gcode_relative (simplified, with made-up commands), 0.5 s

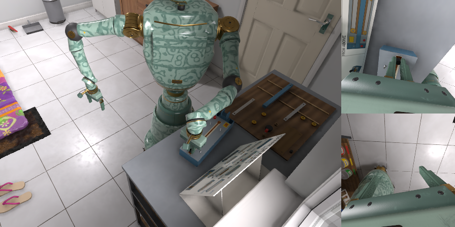R 103 -523 682, 0 0 -100, -56 -83 0, 110. L 573 68 883, 0 0 -100, -64 -77 0, 13. Base. Camera 1192 -47 1798, -68 1 -73, -2 100 3

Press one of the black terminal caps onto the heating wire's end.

T2 G91 G1 X-1.1 Y0.3 Z-3.7 A0.0 B0.0 C0.0 S0.0
